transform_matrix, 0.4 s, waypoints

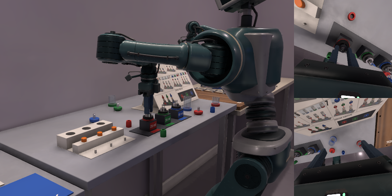R 419 -317 217, 0 0 -100, -1 -100 0, 110. L 359 141 87, 0 0 -100, 26 -96 0, 26. Base. Camera -346 1084 406, 59 -78 -22, -80 -60 0
right matrix: 1.000 -0.009 0.002 0.419 -0.009 -1.000 -0.001 -0.317 0.002 0.001 -1.000 0.217; gripper: 0.110
left matrix: 0.965 0.262 0.002 0.359 0.262 -0.965 -0.002 0.141 0.001 0.002 -1.000 0.087; gripper: 0.026
base: 0.000 0.000 0.000

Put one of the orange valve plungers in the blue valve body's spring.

right matrix: 1.000 -0.001 0.000 0.418 -0.001 -1.000 0.000 -0.317 0.000 0.000 -1.000 0.217
left matrix: 0.964 0.264 0.001 0.359 0.264 -0.964 0.000 0.141 0.001 0.000 -1.000 0.097
